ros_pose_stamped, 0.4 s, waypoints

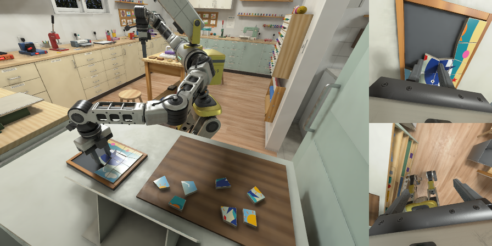R 298 -167 296, 0 0 -100, 0 -100 0, 110. L 495 416 34, -6 -6 -100, -68 -72 8, 37. Base. Camera 306 934 510, -21 -81 -55, -97 22 4
right_pose: {position: {x: 0.2981, y: -0.1667, z: 0.2960}, orientation: {x: -1.000, y: 0.000, z: 0.000, w: 0.000}}
right_gripper: {position: 0.1100}
left_pose: {position: {x: 0.4946, y: 0.4156, z: 0.0336}, orientation: {x: 0.929, y: -0.369, z: -0.017, w: 0.038}}
left_gripper: {position: 0.0372}
base: {forward: 0.0000, left: 0.0000, turn_left: 0.000}

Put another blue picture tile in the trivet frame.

right_pose: {position: {x: 0.2982, y: -0.1664, z: 0.2961}, orientation: {x: -1.000, y: 0.000, z: 0.000, w: 0.000}}
left_pose: {position: {x: 0.4946, y: 0.4156, z: 0.0296}, orientation: {x: 0.928, y: -0.369, z: -0.017, w: 0.040}}
left_gripper: {position: 0.0314}
